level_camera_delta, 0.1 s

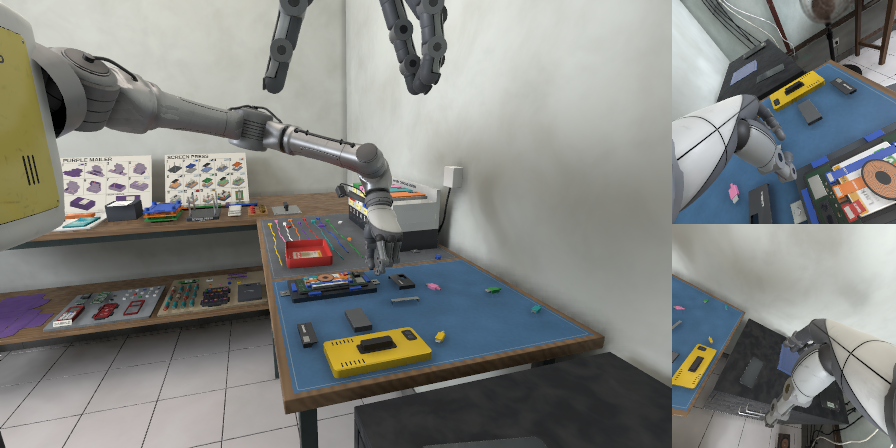R 10 -46 314, 0 100 0, 100 0 4, 104, tips 9 -10 133, 25 112 135, 7 113 135, -11 113 131. L 81 300 722, -13 99 -6, -27 2 96, 10, tips 17 -32 122, 18 -70 124, 7 -47 80, -11 -43 72. Base. Camera 364, 0 25 97, 100 2 0

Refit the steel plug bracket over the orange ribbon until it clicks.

R500501500500500500500 L545505482500500500499t500500500i500500501m500500500r500500500 B500500500
